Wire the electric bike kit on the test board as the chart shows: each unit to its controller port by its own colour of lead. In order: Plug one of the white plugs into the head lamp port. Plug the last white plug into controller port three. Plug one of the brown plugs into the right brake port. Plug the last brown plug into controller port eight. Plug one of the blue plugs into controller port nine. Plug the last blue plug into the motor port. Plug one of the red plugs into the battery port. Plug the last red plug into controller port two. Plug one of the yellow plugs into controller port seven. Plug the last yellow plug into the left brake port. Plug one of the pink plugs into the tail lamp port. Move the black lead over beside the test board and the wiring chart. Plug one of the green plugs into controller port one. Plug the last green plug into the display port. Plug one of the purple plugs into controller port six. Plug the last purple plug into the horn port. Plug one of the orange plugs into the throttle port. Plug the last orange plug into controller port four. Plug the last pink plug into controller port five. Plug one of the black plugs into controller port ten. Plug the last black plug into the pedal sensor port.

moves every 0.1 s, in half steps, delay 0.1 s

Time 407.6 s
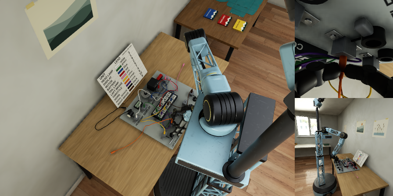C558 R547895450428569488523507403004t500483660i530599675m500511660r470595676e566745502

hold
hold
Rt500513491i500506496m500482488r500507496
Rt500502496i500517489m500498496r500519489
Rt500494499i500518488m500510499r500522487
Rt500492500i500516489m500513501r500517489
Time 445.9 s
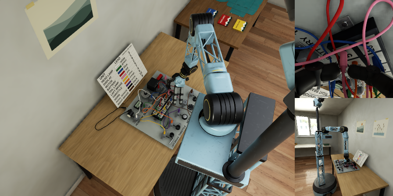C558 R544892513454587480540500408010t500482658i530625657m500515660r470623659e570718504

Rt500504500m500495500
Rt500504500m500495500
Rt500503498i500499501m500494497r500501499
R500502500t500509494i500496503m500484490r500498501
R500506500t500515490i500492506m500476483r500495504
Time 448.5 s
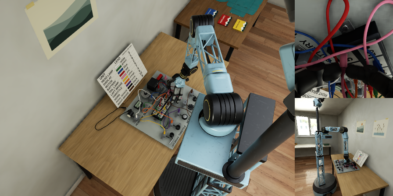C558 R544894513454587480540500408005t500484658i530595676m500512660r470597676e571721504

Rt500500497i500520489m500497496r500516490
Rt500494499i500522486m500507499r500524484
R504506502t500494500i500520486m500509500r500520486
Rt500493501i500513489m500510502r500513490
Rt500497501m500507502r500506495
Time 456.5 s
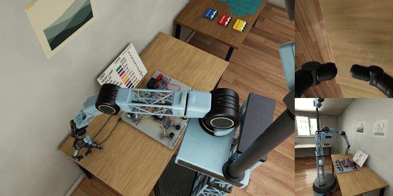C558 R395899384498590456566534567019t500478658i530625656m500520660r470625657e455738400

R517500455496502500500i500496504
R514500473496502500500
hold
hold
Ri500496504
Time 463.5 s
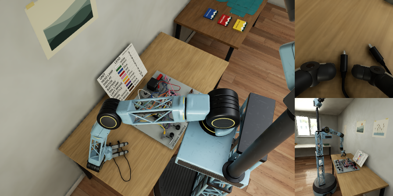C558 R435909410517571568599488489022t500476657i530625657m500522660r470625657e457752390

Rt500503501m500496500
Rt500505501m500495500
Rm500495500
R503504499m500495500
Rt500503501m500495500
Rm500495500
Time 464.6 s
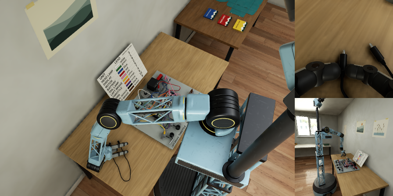C558 R434909410516571568599488489006t500483658i530625657m500512661r470625657e457752390

R503478499t500504498i500493506m500493496r500496503
R502454501t500505498m500492496r500493506
R500434500t500506498i500493505r500493505
R500430500i500492506m500491495r500492506
R500444500t500506497i500492505m500490495r500492506e494446512
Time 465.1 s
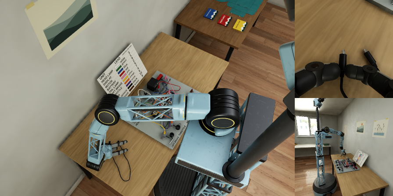C558 R435900410516572568599488489005t500483658i530617663m500511660r470618663e455743392

R500464500t500507496i500493505m500489494r500492505e497468510
R500484500501500498500m500488493e499492506
Rt500508496i500495503m500487493r500495503e500500500
Ri500494503r500493504
R499500502i500494503r500492504
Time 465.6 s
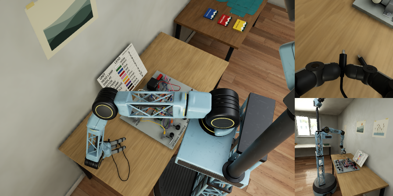C558 R435892410516571568599487490005t500483658i530607670m500511661r470607670e454735394

R502492501i500493504r500492504
R500474500i500493504r500494503
R504448505500502500500
R514426512498504499500i500496501r500497502
R534420529497510501500t500509495m500486491
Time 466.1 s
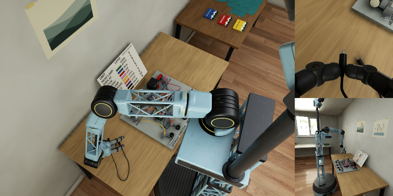C558 R435886410517571568599487489005t500483658i530597676m500511661r470597675e454730395

R563432551496518503500t500510494i500499500m500484490r500498501e511422569
R584446569496524503500t500512493m500481488
R593454578495526502500m500480487
R593458576495526502500t500513492i500501500m500479486r500502499
R594460574495526504500t500514492i500503499r500503498e534440586
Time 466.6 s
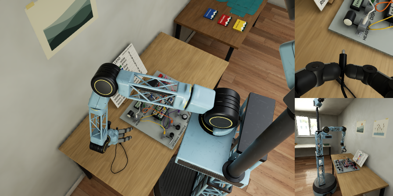C558 R452869424525574562596490474005t500483658i530595676m500511661r470594676e457708411

R595460577495526504500m500478485r500504498e540444588
R596458580494528503500t500515491i500502499m500477485e545444587
R594462579491528504500m500477484r500501500e553440589
R596472580485528510500i500499500m500477485r500499500e570438604
R593484578479526514500t500514491i500498501m500478485r500497501e580442610
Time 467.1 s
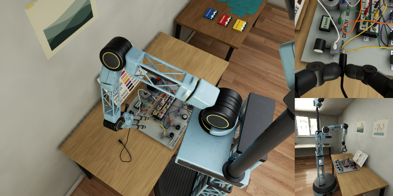C558 R478859443534579551588492453005t500483659i530598675m500511661r470599674e469692433

R583496570475522518500i500497501m500477485r500497501e576450592
R574504561474520520500t500516490m500475483r500498501e580458589
R565504552475520521500t500517489m500474482e590468595
R562504550476518519500
R560506549478516520500
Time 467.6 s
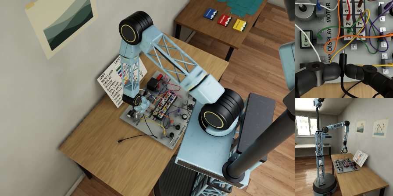C558 R499858459528593526577495436005t500483659i530595676m500511661r470595676e490680459

R557506546480516521500
R555504542480514521500
R553504541483512520500
R550506542484512518500
R548506541484512518500
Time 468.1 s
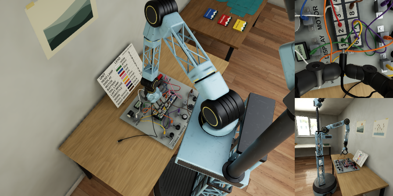C558 R515859471512599506568496427005t500483659i530595676m500511661r470595676e518676480

R548506538484512521500
R549506537486512522500
R549506539487512520500
R548506538487512520500
R548510538485512524500t500516490m500475483
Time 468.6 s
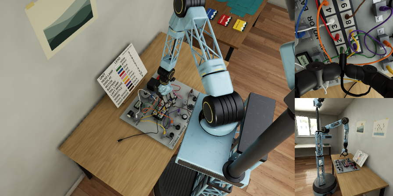C558 R527861480494600492560497420005t500483659i530595676m500511661r470595676e549678493

R556516543482514529500t500513492i500499501m500479487r500498501
R564520549481516533500t500514491m500477485r500499501e614540524
R568520551481516535500t500516490m500475483e614550519
R569526554480518542500t500517489m500474481
R578530559479518548500
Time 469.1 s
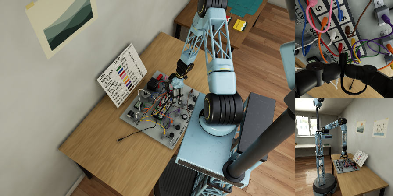C558 R543866493463591479548499412005t500483659i530594677m500511661r470594677e585690500

R581542556481518549500i500501500
R571554550484516544500
R545558530489512530500e554610501
R516550513e507576504
R499532502t500516489m500475482e496538503
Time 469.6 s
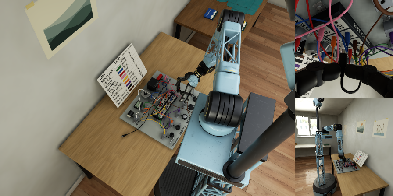C558 R559876504433569474536500407004t500483659i530595677m500511661r470594677e605714501

Rt500515490i500499500m500477484e500510500
R503504499t500511493i500498500m500482488r500498500
Rt500508495i500498501m500487492r500497501
Ri500499500r500499500
Rr500501500
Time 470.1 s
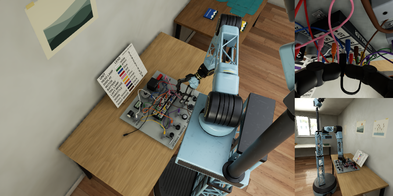C558 R559880504432568475535501406005t500483659i530593677m500511661r470592677e605719501

R500502500i500501499r500502499
R498514499
R496526498501500503500
R496532498
R498534499
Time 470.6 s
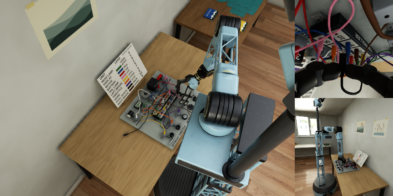C558 R559883504431568475535501406005t500483659i530594676m500511661r470593677e605722501

R495534502
R489528503499500502500
R484516510
R480506512
R480500512
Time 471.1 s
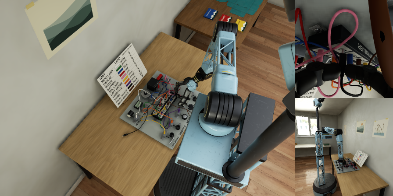C558 R557891505430567474536501407005t500483659i530594676m500511661r470594676e603730502

R485500508
R491498504
hold
R500500500
hold
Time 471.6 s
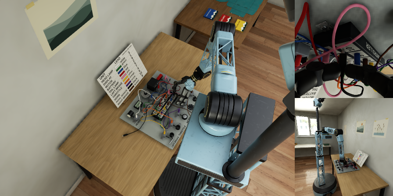C558 R553891507430567474536501407005t500483659i530594676m500511661r470594676e601731502

R500500500
hold
R502502501497500510500
R508508502492500520500
R511508501493500519500t500510494i500501500m500484490r500501500
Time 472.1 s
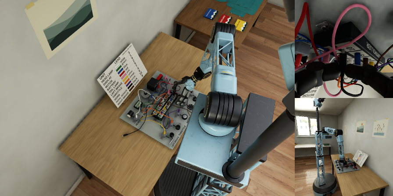C558 R554891507427563473535501406005t500483659i530594676m500511661r470594676e602732502

R504504500497500510500t500512493m500482488
Rt500510494i500499501m500484490r500499500
Rt500509495m500486492r500499500
Ri500499500
R503500499r500501500
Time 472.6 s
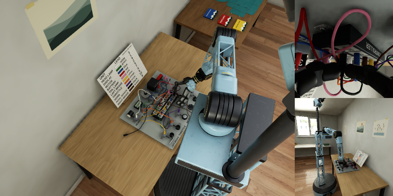C558 R554892507423558472535501406005t500483659i530594677m500511661r470593676e605739500

R500500496
R501500494
R500502496e508504497
R501504498
R501506498
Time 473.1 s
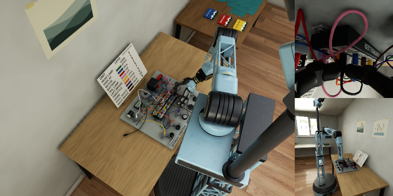C558 R555892506423558472535501406005t500483659i530594676m500511661r470594676e606739500

R500508500
R500514500t500510494i500501500m500484490
R500518500t500512493m500482488
Rt500513492m500479487
R499508497t500515491m500477485
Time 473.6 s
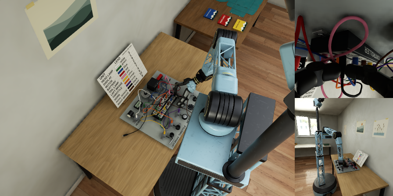C558 R555894507423558472535502406005t500483659i530595676m500511661r470594676e606742499

Rt500516490m500475483
Rt500517489m500473481
hold
hold
R499504497501500498500t500514491i500505497m500479485r500506497
R498502499503500495500t500504496i500512493m500493493r500517491
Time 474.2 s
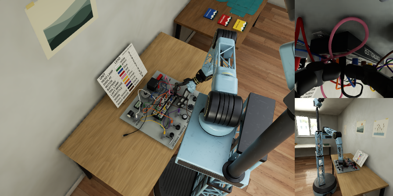C558 R555895507423558472535501406005t500483659i530595676m500511661r470594676e606742499

R492498498506500480500t500496498i500524485m500506498r500528483
R488492498512500464500t500494499i500518489m500509499
R484484496517500450500t500494501i500514491m500510501r500515489
R485482494519500447500t500496501i500509493m500506501
R490486497513500462500i500507494m500502500e440428507
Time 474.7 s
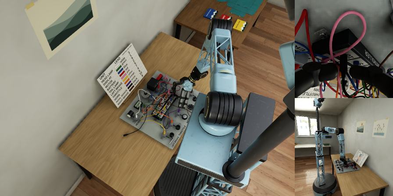C558 R553893506443579479535501406018t500478658i530620661m500520660r470624658e596727503

Re470470502
Ri500502498r500502498
hold
hold
Rt500501500
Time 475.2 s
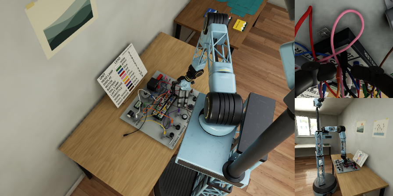C558 R553892506453586482535500406020t500477658i530625657m500520660r470623659e588718504

hold
R499500497
hold
hold
hold
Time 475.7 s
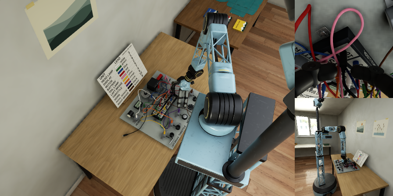C558 R552892506453586482535500406019t500478658i530625657m500520660r470623659e588718504

R504500502t500502500m500497500r500502498
R506500501501498498500t500505500m500495500
R504498500
Rt500504500m500495500e504500500
R500500500t500503500m500495500
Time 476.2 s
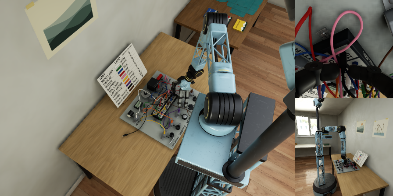C558 R553892506454587482536500407011t500482658i530625657m500516660r470622659e588717504

Rt500503500m500495500
Rt500504500m500495500
Rt500499500m500499500
Rt500505496i500497503m500491494r500501499
Rt500510493i500493506m500482488r500497502
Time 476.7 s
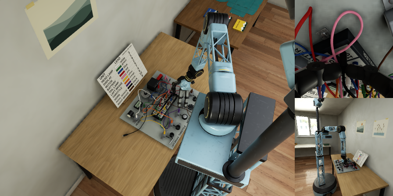C558 R553892506454587482536500407005t500484659i530625657m500512661r470622659e588717504

R500504500t500515490i500493506m500476483r500493505
R499508502i500492506r500492506
R499512502t500516490i500492506m500475483r500495504
R500516500i500492506m500475484r500498501
R500518500i500492505
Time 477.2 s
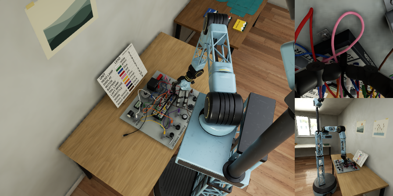C558 R553893507453587482536500407005t500484658i530614666m500512660r470609670e588718504

R498520499i500492505r500499500
Ri500492505r500495503
Ri500492505r500493504
Ri500492504r500493504
hold
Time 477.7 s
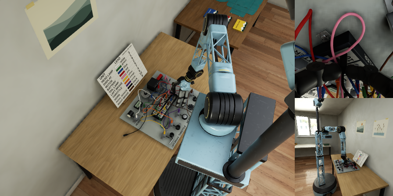C558 R553894507454587482536500407005t500484658i530602673m500512660r470604672e588719504

Rr500496502
Ri500497501
hold
Rt500510493i500506497m500483489r500505497
Rt500500498i500517491m500497497r500516490
Rt500493500i500526484m500508500r500521486
Rt500492501i500522484m500510501r500519486
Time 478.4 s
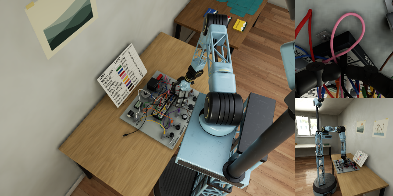C558 R553894507454587482536500407006t500483657i530603673m500512659r470605672e588719504

Rt500491502i500512490m500512502r500512490
Rt500493501i500505496m500506501
Rt500496501i500503497m500501501
R503498499t500500501m500499500
R508482502t500501500i500505496
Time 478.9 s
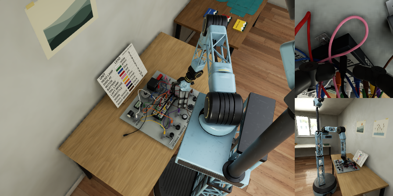C558 R553896507454587482536500407026t500474658i530620661m500523660r470624657e588721504

R512462504498502499500t500502500i500505496
R513432505498504499500
R510408498496506500500i500503497e502408492
R497388489492512498500e496392487
R479382475488520498500e473384482
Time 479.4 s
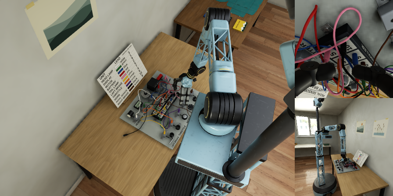C558 R556882507454587483533499406024t500476658i530624658m500523660r470624657e589707503

R453390460480532494500e459392479
R434412445474544493500e450410479
R422442432468552492500e452442484
R415466426465556493500
R415482426464560490500
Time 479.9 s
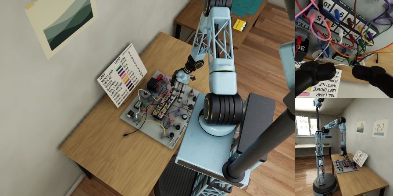C558 R543857496452586483499480402024t500476658i530624657m500523660r470624657e580682498

R418490428464560490500
R422496430464558490500
R424500433464558490500e480514503
R425504436463558492500
R424506433464558495500
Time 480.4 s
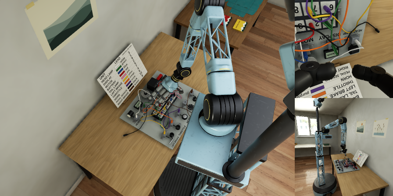C558 R521854477451585482446454429024t500476658i530624657m500523660r470624657e571681498

R423510431464556495500
R422514430463556494500
R421516431463556494500
R422518432463556494500
R424526433461556493500
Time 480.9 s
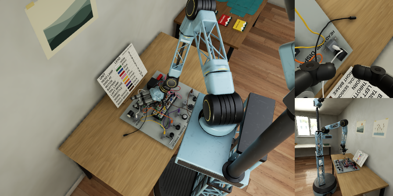C558 R499857459446582481419443486024t500476658i530624657m500523660r470624657e562691500

R425534436461556493500
R430546439461556493500
R435558443460556495500
R441576449460554495500e470618500
R449592455462552496500e453616491
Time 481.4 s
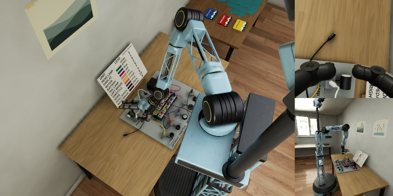C558 R479868443441579481425456549024t500476658i530624657m500523660r470624657e552712501

R461602466465544498500e479628489
R477600479472536497500e518630491
R491576491482526500500e532600494
R497552494488516501500e528570494
R496528498e515534497
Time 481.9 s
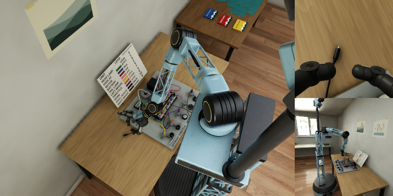C558 R470892435437575481450479584024t500476658i530624657m500523660r470624657e550743499

R498510499500502500500e505512498
hold
hold
hold
hold
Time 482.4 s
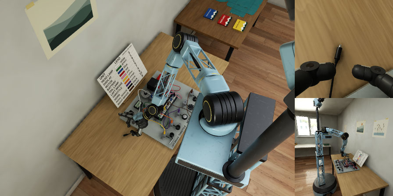C558 R470896435436575482453480586024t500476658i530624657m500523660r470624657e553748499

R490512493
R480526487
R472540481499500497500
R469544482
R479540484
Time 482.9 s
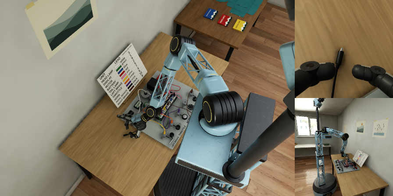C558 R466901432437575481452481586024t500476658i530624657m500523660r470624657e548752497

R492530494
R499524497
R500518500
R500510500
hold
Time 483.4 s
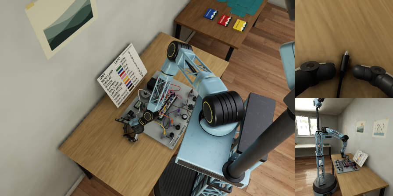C558 R463909430437575481452482586023t500476657i530624657m500523660r470624657e546760494

Rt500499501
hold
Rt500500501m500498500
Rt500504501m500495500
hold
Rm500495500
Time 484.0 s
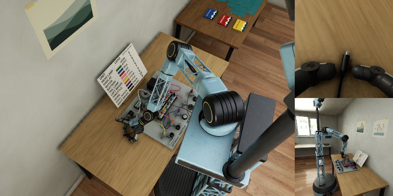C558 R463909430438576481452482586019t500478657i530624657m500520660r470625657e545760494

Rt500503500m500495500
Rt500503500m500495500
Rt500503500m500495500
Rt500503501m500495500
Rt500504501m500495500
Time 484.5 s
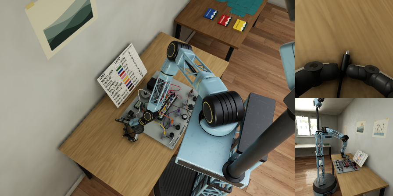C558 R463909430438576481452482586009t500481657i530624657m500513660r470625657e545760494

Rt500501501m500499500
Rt500504497i500497502m500491494r500497503
Rt500509494i500493506m500482488r500495504
R499502502t500514491i500492506m500475482r500493506
R499486502i500492506m500476483r500492506
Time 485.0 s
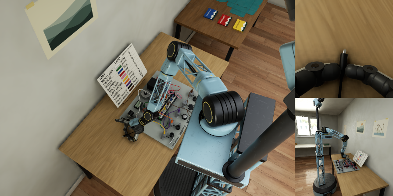C558 R463909430437576481452482586006t500483657i530621659m500512660r470623658e545760494

R500468500t500516491i500492506m500475483r500492506
R498444499t500514492i500492505m500477485r500492506
R500428500t500511494i500492505m500482489r500492505
R500436500t500508495i500492505m500486492r500492505
R500454500t500510494i500492505m500484490r500492505
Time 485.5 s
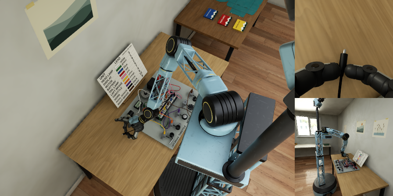C558 R463898430437576482452481586005t500483658i530609668m500511661r470612666e543750496

R499476497t500511493i500492505m500482488r500492504
Rt500508495i500491504m500486492r500492504
Rt500507496i500492504m500488493r500493504
R500500500
R502496501500498500500r500496502
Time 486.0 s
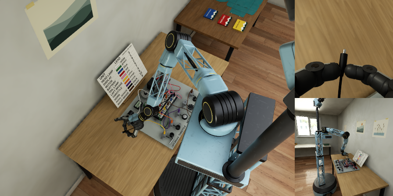C558 R463892430437576482452481586005t500483658i530596675m500511661r470600673e542744497

R507482504504494502500r500495503
R514464507510488503500
R524440515516480504500
R533420519521470507500t500508495m500486492
R548416525530458507500
